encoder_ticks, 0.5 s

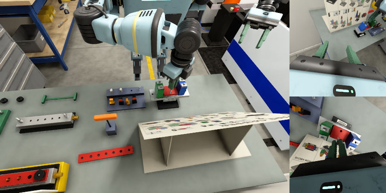R joints 116 9 -86 77 -88 96 -149, 526 -3 141, 0 -2 -100, -61 79 -1, 9. L joints 79 106 -47 137 -76 40 0, 408 338 230, 63 -44 -64, -57 -82 0, 58. Torso joints 441. Base. Camera 858 -165 566, -56 9 -82, 12 99 2
3372,2148,1068,2924,1048,3140,348,9,2947,3252,1513,3605,1179,2505,2045,58,441,0,0,2048

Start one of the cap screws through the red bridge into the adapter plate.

3358,2149,1060,2928,1037,3126,350,0,2946,3252,1513,3605,1179,2505,2045,58,441,0,0,2048
